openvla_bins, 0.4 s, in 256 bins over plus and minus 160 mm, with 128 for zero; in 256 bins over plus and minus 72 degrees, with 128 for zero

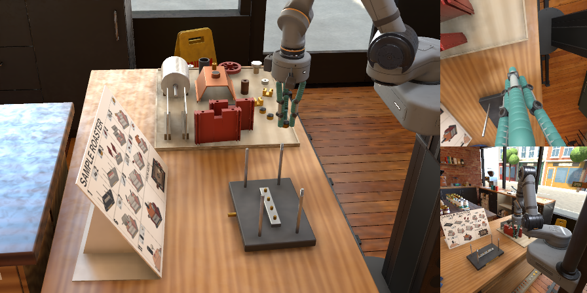R 185 -73 1500, -2 84 54, 81 -31 50, 21. Base. Camera 877, 2 -84 -54

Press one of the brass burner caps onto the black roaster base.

117 141 52 128 128 127 25 128 128 128
